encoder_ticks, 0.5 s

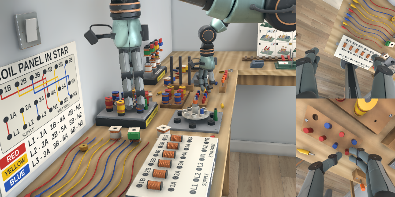R joints -32 52 81 57 -53 70, 230 -554 845, 0 0 -100, 19 -98 0, 16, tips 0 -17 145, 12 16 146, -12 15 147. L joints 39 -14 69 -11 -109 95, 599 128 1081, 0 0 -100, 0 -100 0, 126, tips 0 75 145, 12 -74 147, -12 -74 147. Torso joints 915. Base. Camera 639 792 1288, -10 -94 -32, -99 13 -5
1685,2644,2973,2699,1444,2848,16,0,-17,145,12,16,146,-12,15,147,2495,1894,2834,1923,809,3131,126,0,75,145,12,-74,147,-12,-74,147,915,0,0,2048

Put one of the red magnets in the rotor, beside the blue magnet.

1712,2614,2943,2680,1439,2824,16,0,-17,145,12,17,146,-12,15,146,2495,1894,2834,1923,809,3131,126,0,75,145,12,-74,147,-12,-74,147,915,0,0,2048
